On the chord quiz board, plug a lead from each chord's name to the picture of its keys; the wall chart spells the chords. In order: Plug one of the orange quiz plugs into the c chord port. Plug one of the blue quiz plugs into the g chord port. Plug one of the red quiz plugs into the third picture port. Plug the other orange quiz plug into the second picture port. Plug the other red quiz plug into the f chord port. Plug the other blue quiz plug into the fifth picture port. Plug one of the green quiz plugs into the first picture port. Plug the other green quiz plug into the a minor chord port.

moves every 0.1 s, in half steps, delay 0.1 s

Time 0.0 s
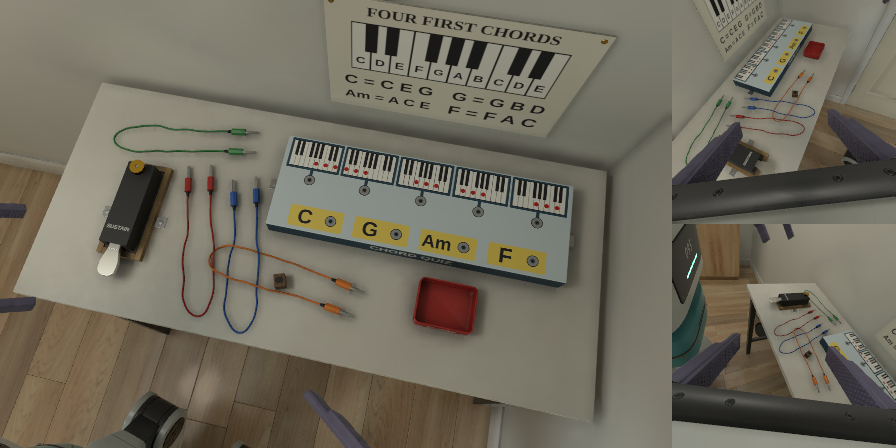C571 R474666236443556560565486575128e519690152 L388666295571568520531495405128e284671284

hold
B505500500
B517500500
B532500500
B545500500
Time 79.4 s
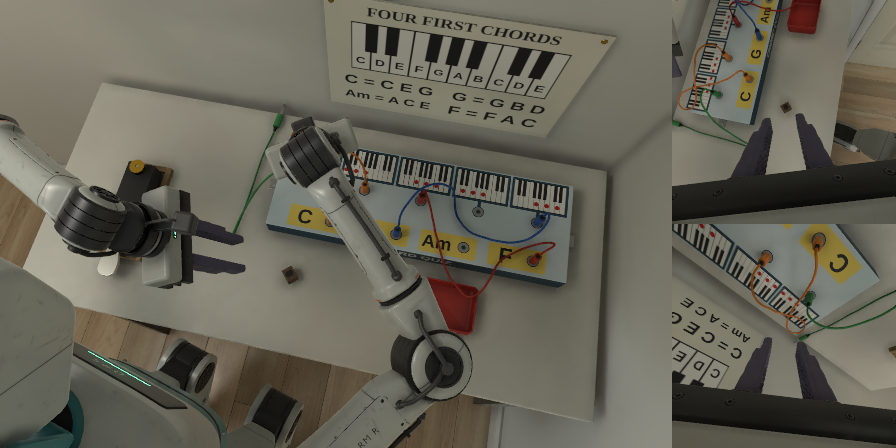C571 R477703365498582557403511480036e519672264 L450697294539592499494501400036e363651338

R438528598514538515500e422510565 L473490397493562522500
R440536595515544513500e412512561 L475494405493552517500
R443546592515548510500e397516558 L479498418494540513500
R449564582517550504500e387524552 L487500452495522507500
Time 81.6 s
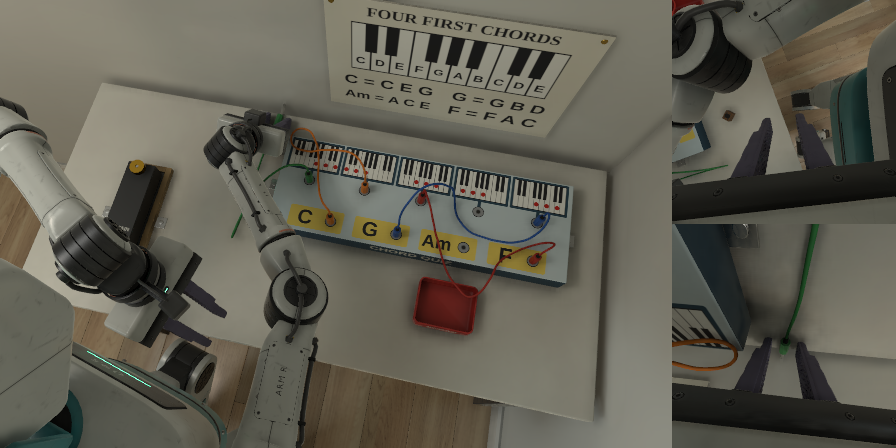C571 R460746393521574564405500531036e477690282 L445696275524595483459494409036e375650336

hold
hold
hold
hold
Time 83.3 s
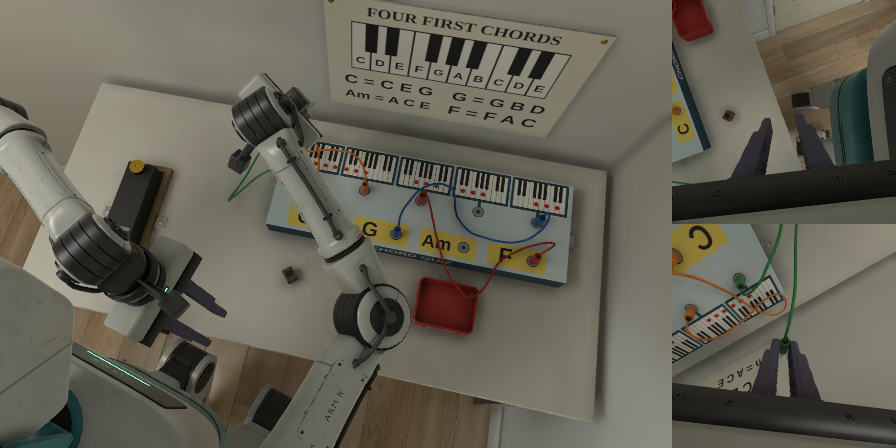C571 R483698364504586550449458575013e510676271 L445696275525595483459494409036e375650336

R599476429493546549500 L500500500
R602484429493544549500
R602494429492544548500
R603502430493544546500
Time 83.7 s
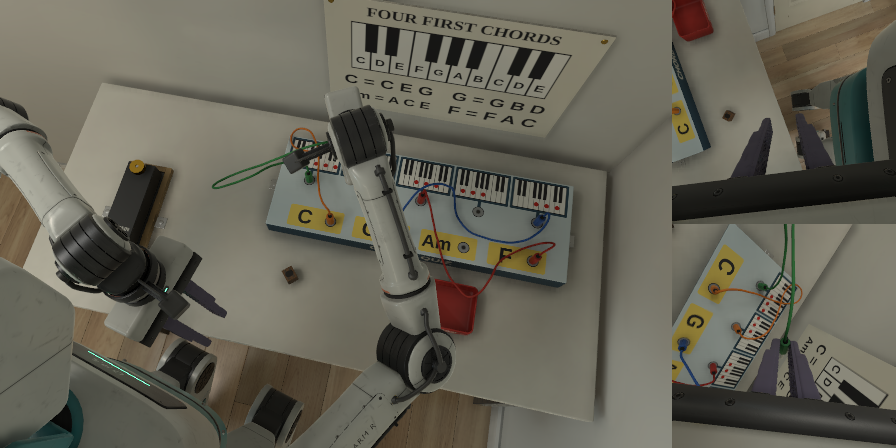C571 R502694350489587548489451587013e524681257 L445696275525595483459494409036e375650336

R602510432495544547500e549522424
R598516434493544549500
R596522437493544549500
R591530441493546549500
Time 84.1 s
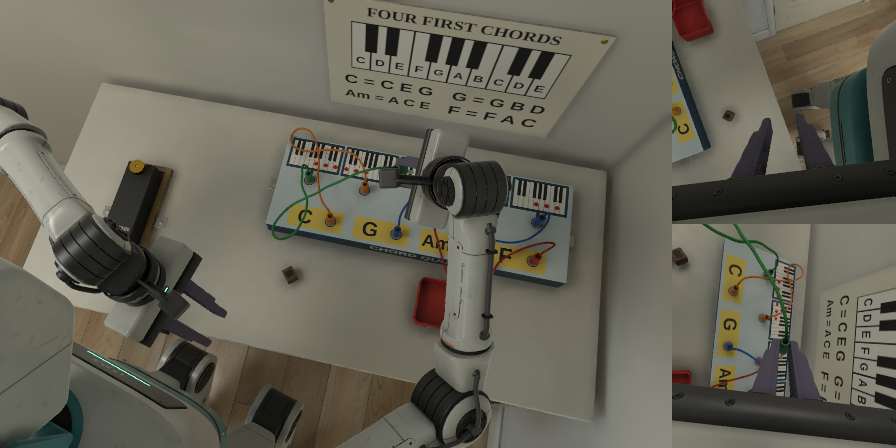C571 R524697335474583550536460584013e533687240 L445696275525595483459494409036e375650336

R583536445493546549500
R574542451493544549500
R570554454493544549500
R567568458495540543500
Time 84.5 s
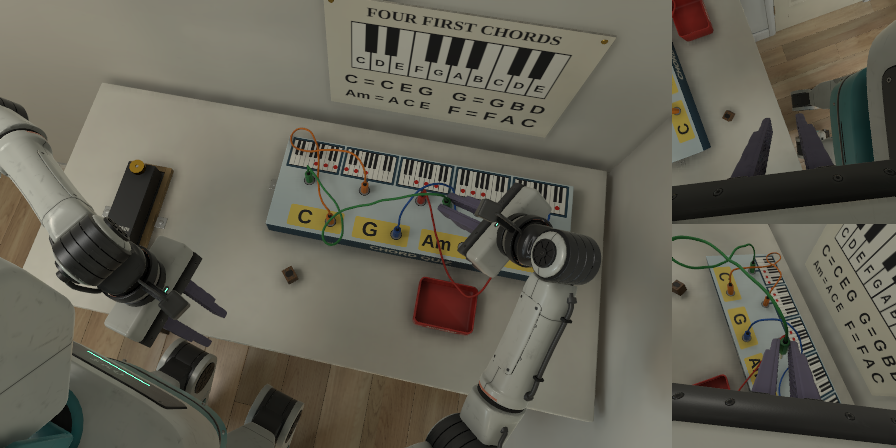C571 R545707322462571559577490563013e535695226 L445696275525595483459494409036e375650336

R549578471498524525500
R527578482499510509500
R510548492
R504514498
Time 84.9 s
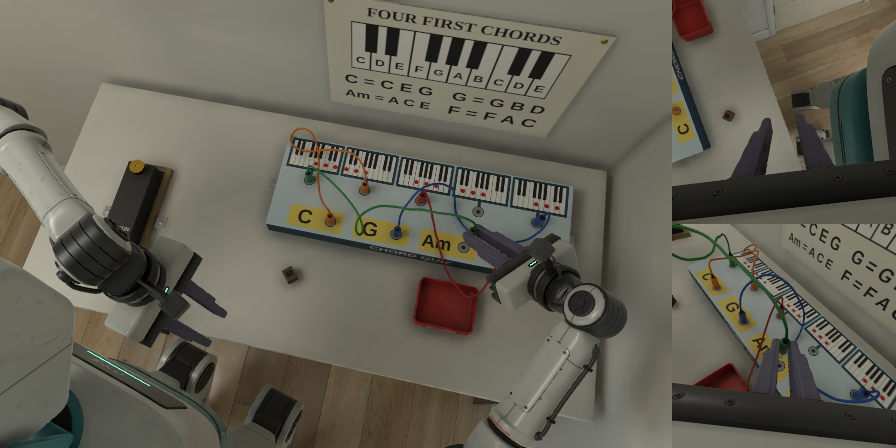C571 R552722317460567563585500553013e534701219 L445696275524595483459494409036e375650336

R500500500
hold
hold
hold
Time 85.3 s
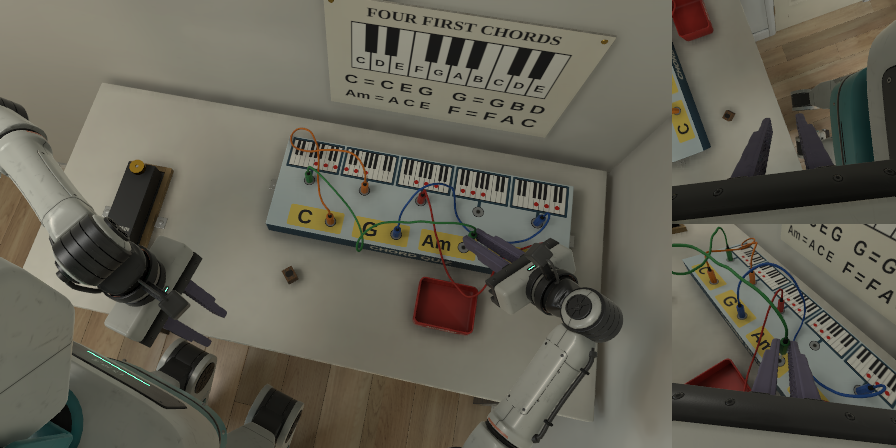C571 R552722317461567563585500553013e534701219 L445696275524595483459494409036e375650336

R497504501495500497500
R497506501492498494500
hold
R499502502497500501500
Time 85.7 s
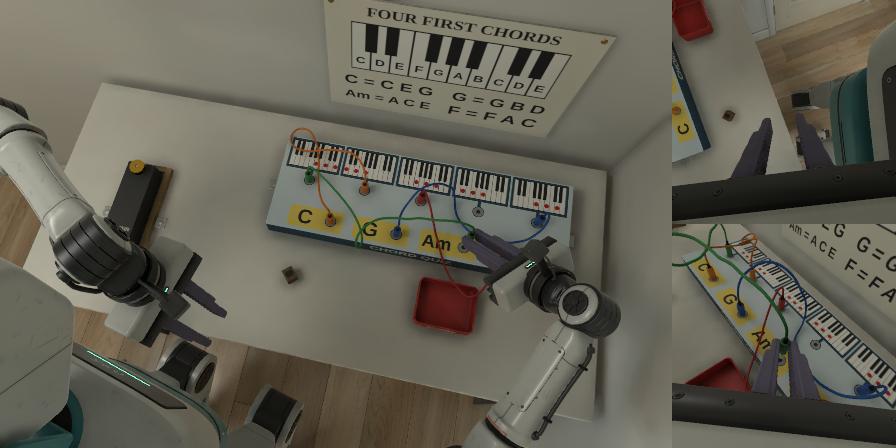C571 R552723317462570560584500554013e534700220 L445696275524595483459494409036e375650336

hold
R500500500
hold
hold
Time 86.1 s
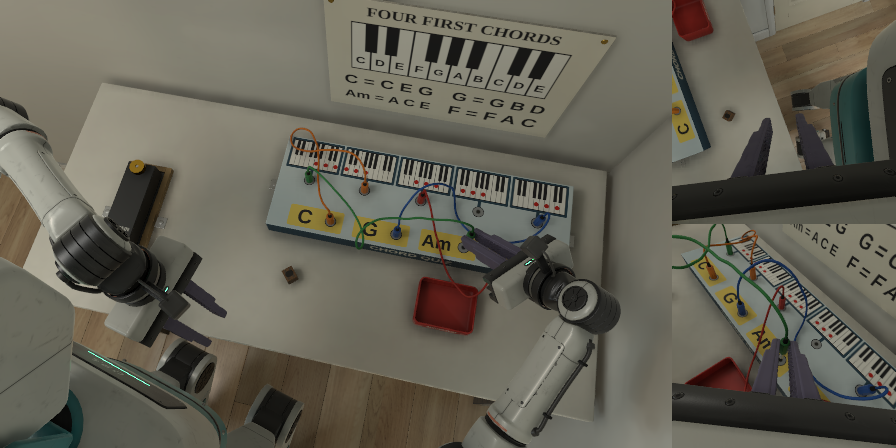C571 R552723317462571559584501554013e534700221 L445696275524595483459494409036e375650336

hold
R498512499501500498500
R499524497
R501524498
R500516500
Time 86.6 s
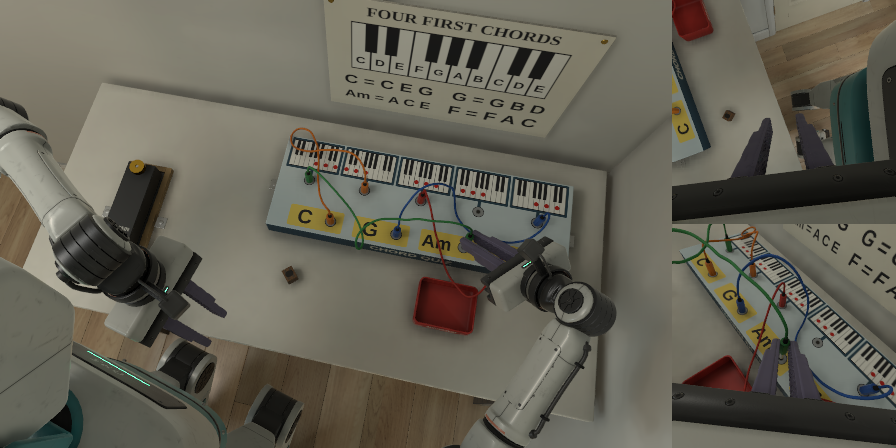C571 R552726317462571560584500554013e534702219 L445696275524595483459494409036e375650336

R499516502
R500522500498500499500
R501514498
hold
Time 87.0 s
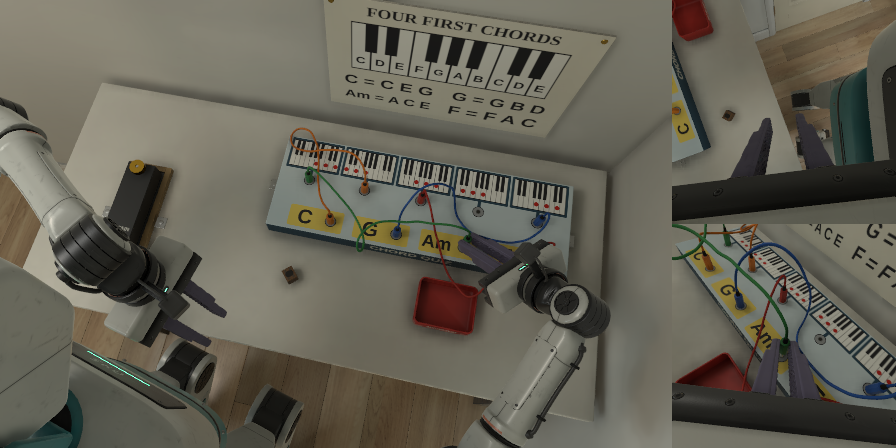C571 R551729317462570560584499554013e533703219 L445696275525595483459494409036e375650336

hold
R501504498
R503492495
R505482493
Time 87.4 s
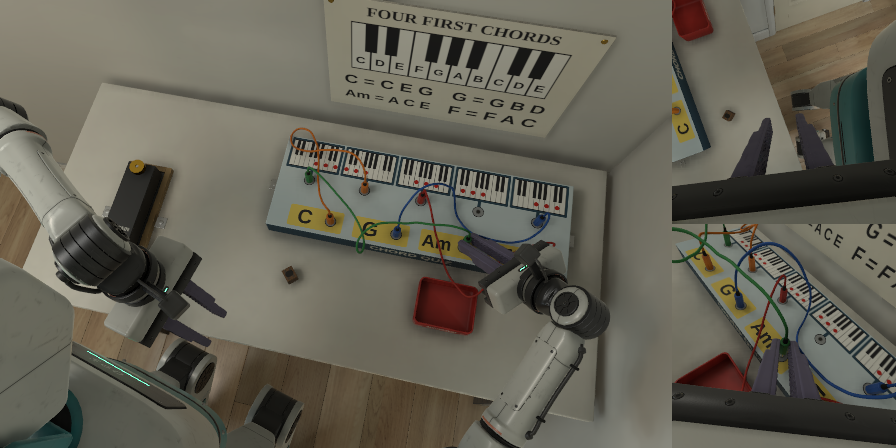C571 R551729317462570560584500554013e533703219 L445696275524595483459494409036e375650336

R505486493
R502500497
R501514498
R501522498
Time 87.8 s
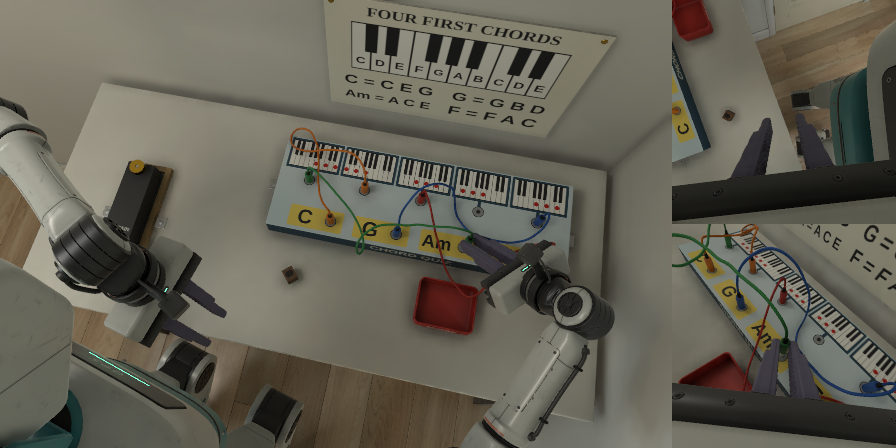C571 R552728317462570560584499554013e534702219 L445696275525595483459494409036e375650336

R501518498
R501506498
hold
hold
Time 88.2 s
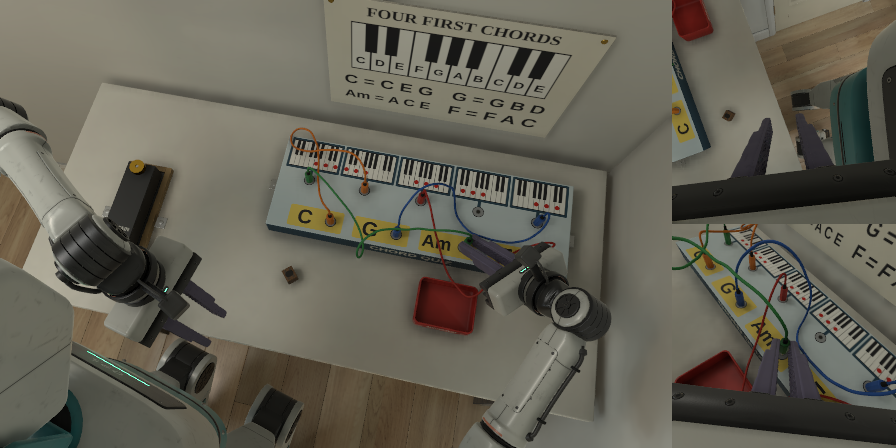C571 R552729317462570560584499554013e533703219 L445696275525595483459494409036e375650336

R501508498
R501520498497500498500
R501536498
R501546498495500497500
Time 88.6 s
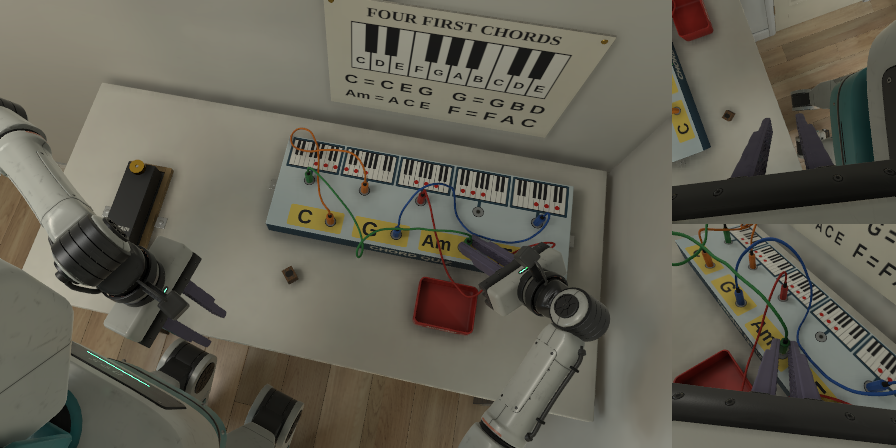C571 R552731317462570560584499554013e533703219 L445696275525595483459494409036e375650336

R501550498492500497500
R501560498491500496500
R502554497
R502552497491500496500
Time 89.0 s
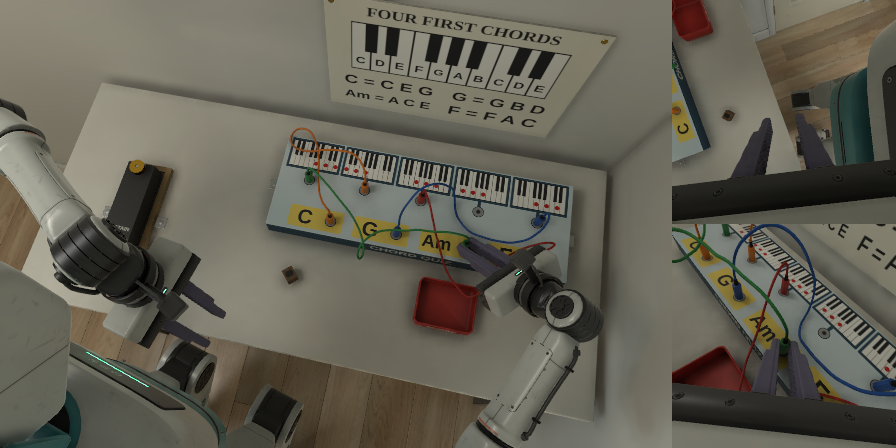C571 R552734317462570561584498554013e532705219 L445696274525595483458494409036e375650336

R502550497
R502536497491500499500
R502520497494500498500
R502510497494502498500
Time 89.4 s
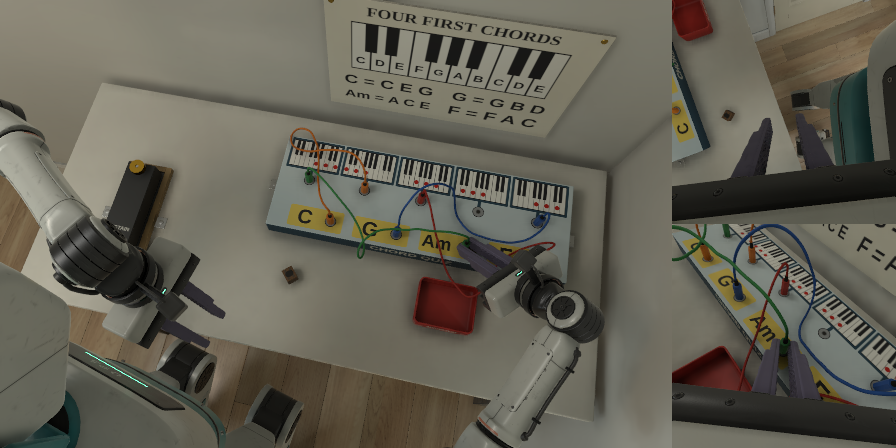C571 R552734317462570561584499554013e532705219 L445696274525595483459494409036e375650336

R501504498496502499500
R501508498
R501512498
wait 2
R501514498498500499522
hold
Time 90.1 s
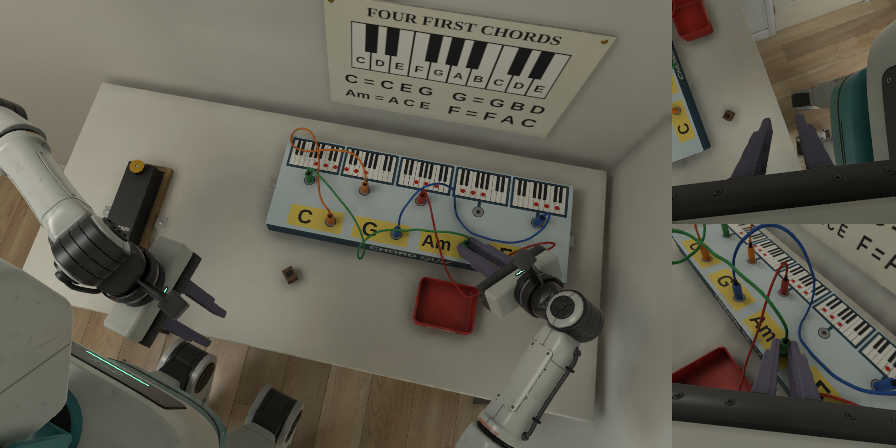C571 R552734317462570561584499554013e532705219 L445696275525595483459494409036e375650336

hold
hold
hold
hold
R498504499
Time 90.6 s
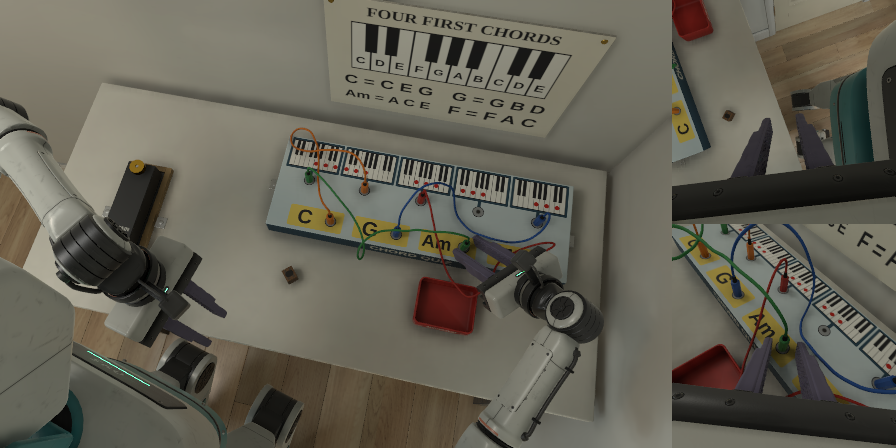C571 R552735317462570560584499554035e532705218 L445696275524595483459494409036e375650336

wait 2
R505478475
R510448446e517476454
R506426431505500503500
R495422426508498506500
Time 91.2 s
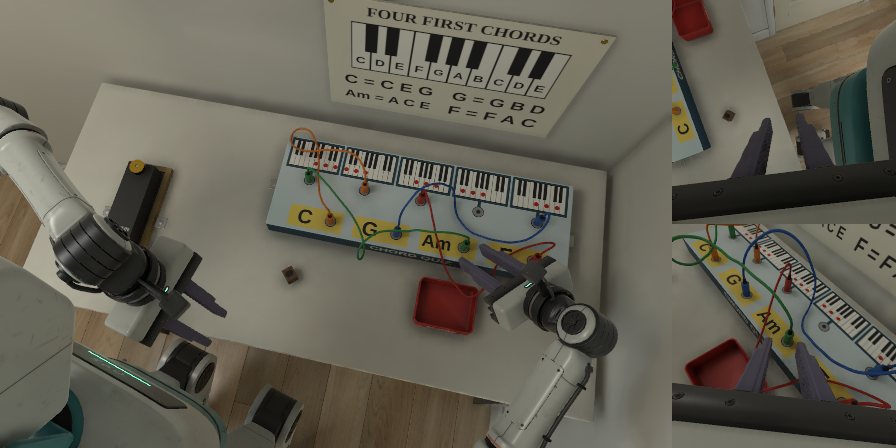C571 R553726307462570561585499553035e535701209 L445696275524595483458494409036e375650336

R479422425510498507500
R466424429512500508500
R460434439510500507500
R459448453505498506500
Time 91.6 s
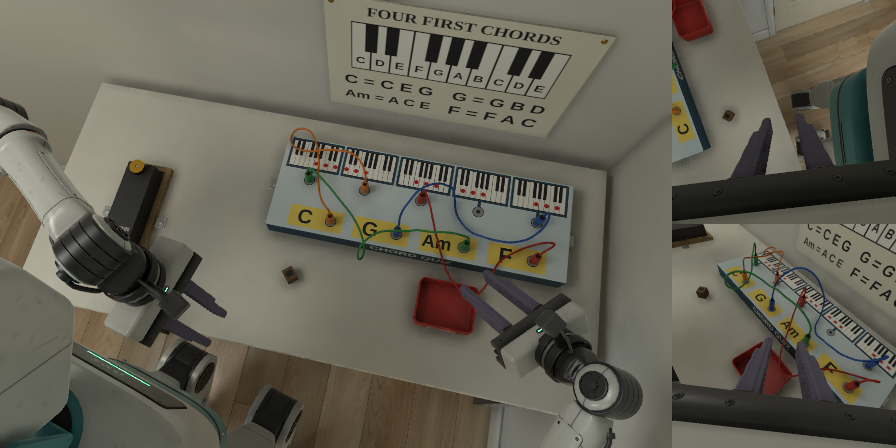C571 R547710291460563566585498553035e534697191 L445696275524595482458494409036e375650336

R474470475
hold
hold
R500500500
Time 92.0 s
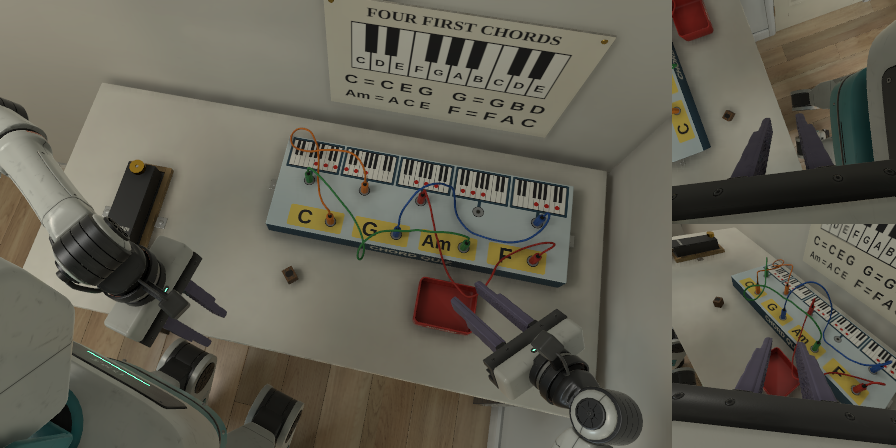C571 R544706288458562566584499554035e534697188 L445696275524595483459494409036e375650336

hold
hold
hold
hold
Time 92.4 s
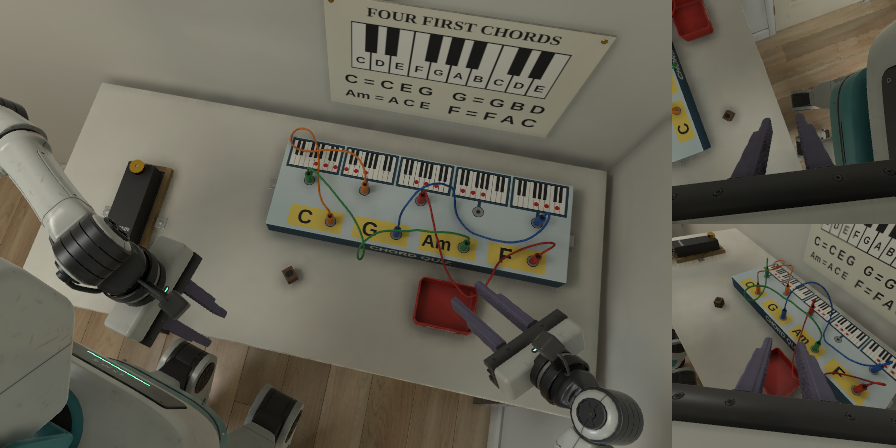C571 R544706288458562566584500554035e534697188 L445696275524595483459494409036e375650336

hold
hold
hold
hold
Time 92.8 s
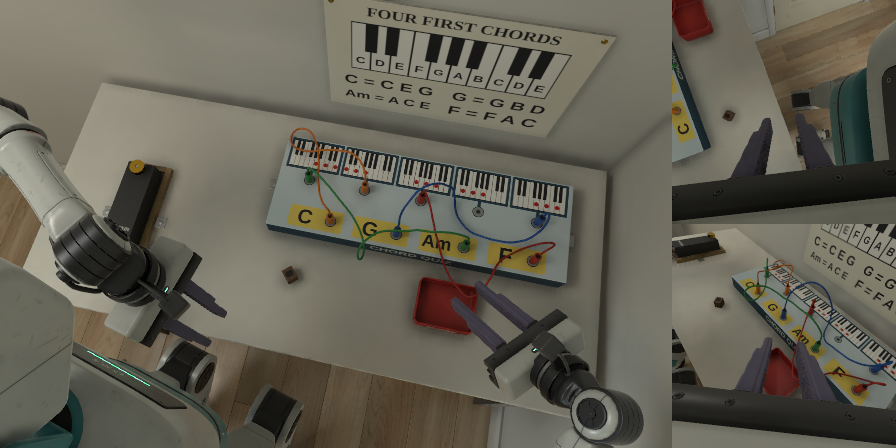C571 R544706288458562566584500554035e534697188 L445696275524595483459494409036e375650336

done
